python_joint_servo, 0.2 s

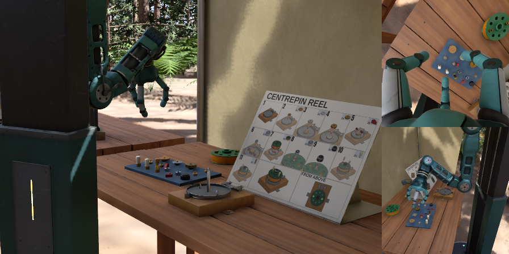R joints 16 -5 133 47 -104 106, 390 4 196, 30 1 -95, -27 -96 -9, 76, tips 0 -46 152, 40 23 153, -40 23 153. Torso joints 826. Base. Camera -1225 -934 477, 88 43 -18, 44 -90 1
arm.servo_j([0.286, -0.092, 2.321, 0.823, -1.819, 1.848])
arm.gripper.move(0.076)
arm.move_thumb(0.000, -0.046, 0.152)
arm.move_index(0.040, 0.023, 0.153)
arm.move_middle(-0.040, 0.023, 0.153)
torso.move(0.826)
base.move(0.000, 0.000, 0.000)

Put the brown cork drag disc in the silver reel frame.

arm.servo_j([0.301, 0.010, 2.083, 0.769, -1.815, 1.879])
